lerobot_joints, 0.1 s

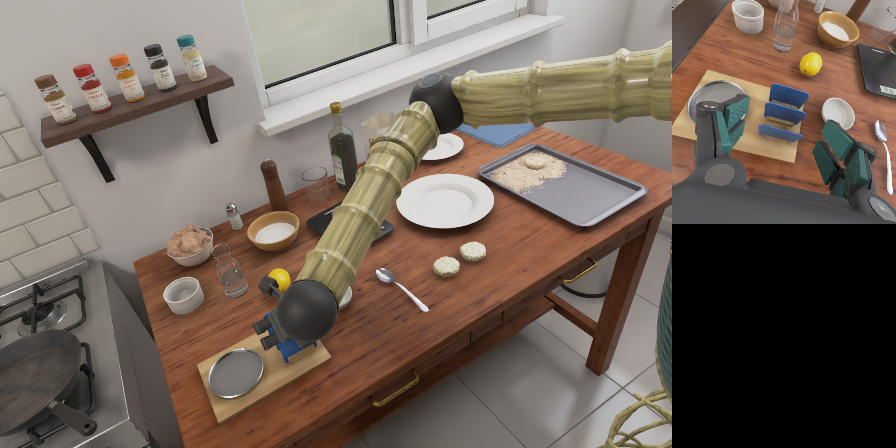R joints 80 11 78 99 42 100 -58, 743 103 991, 58 -34 -74, -51 -86 0, 91. Torso joints 826. Base. Camera 292 495 1632, 48 -64 -60, -85 -49 -16
{"j1.pos": 79.7, "j2.pos": 11.0, "j3.pos": 77.6, "j4.pos": 99.0, "j5.pos": 41.7, "j6.pos": 100.3, "j7.pos": -58.1, "grip.pos": 82, "t1.pos": 826.4, "forward.pos": 0.0, "left.pos": 0.0, "turn_left.pos": 0.0}

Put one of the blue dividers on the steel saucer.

{"j1.pos": 79.2, "j2.pos": 9.6, "j3.pos": 75.0, "j4.pos": 98.7, "j5.pos": 38.7, "j6.pos": 101.5, "j7.pos": -55.9, "grip.pos": 82, "t1.pos": 826.2, "forward.pos": 0.0, "left.pos": 0.0, "turn_left.pos": 0.0}
